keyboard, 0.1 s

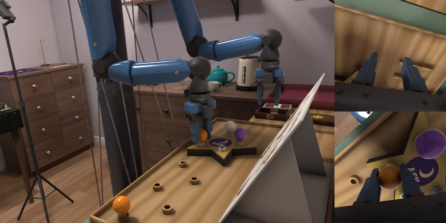R 88 350 856, 0 100 0, 84 0 54, 39. L 358 288 1008, -1 100 0, 89 0 -46, 48. Base. Camera 417, -2 29 96, 100 7 0

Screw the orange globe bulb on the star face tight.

R> e2 x4
